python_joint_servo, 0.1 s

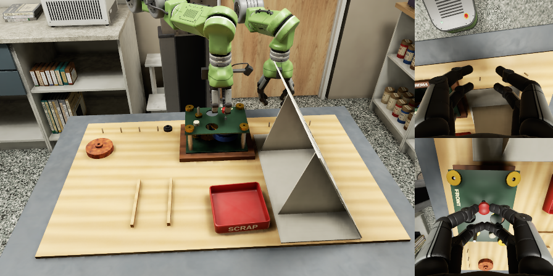R joints -26 17 69 12 42 -122 71, 558 33 142, 0 0 -100, 100 -6 0, 15, tips 18 -15 145, 18 16 146, -18 6 142, -18 -4 142. L joints 5 -30 83 52 49 -133 -60, 457 235 94, 0 0 -100, 23 97 0, 40, tips 19 28 146, 18 -28 147, -18 -28 146, -18 28 147. Torso joints 795. Base. Camera 1405 -113 698, -78 10 -61, 14 99 -2
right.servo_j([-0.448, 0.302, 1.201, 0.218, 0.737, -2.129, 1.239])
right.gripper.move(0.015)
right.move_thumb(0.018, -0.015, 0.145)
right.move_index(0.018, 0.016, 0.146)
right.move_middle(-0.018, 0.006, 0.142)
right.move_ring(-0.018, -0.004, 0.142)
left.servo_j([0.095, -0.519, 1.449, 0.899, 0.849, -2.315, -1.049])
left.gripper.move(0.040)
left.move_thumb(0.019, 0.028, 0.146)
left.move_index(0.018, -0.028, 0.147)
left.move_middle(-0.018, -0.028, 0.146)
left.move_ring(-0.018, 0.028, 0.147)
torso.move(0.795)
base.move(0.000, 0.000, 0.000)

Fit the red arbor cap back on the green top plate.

right.servo_j([-0.447, 0.295, 1.194, 0.237, 0.737, -2.126, 1.236])
right.gripper.move(0.001)
right.move_thumb(0.018, 0.001, 0.138)
right.move_index(0.018, -0.009, 0.134)
right.move_middle(-0.018, -0.007, 0.135)
right.move_ring(-0.018, 0.009, 0.135)
left.servo_j([0.096, -0.519, 1.450, 0.899, 0.850, -2.315, -1.049])
left.move_index(0.018, -0.028, 0.146)
left.move_middle(-0.018, -0.027, 0.146)
